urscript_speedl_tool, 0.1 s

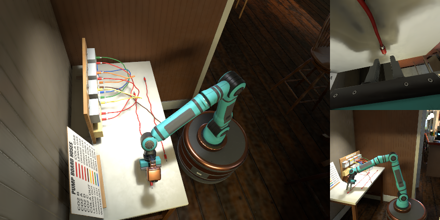R 71 1179 375, 15 75 -64, 97 0 23, 28. Camera 1229, 10 81 58, 99 -12 0

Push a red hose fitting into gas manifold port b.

speedl(in_tool([0.039, 0.005, 0.043, -0.02, -0.56, 0.00]), a=5)
rq_move(191)
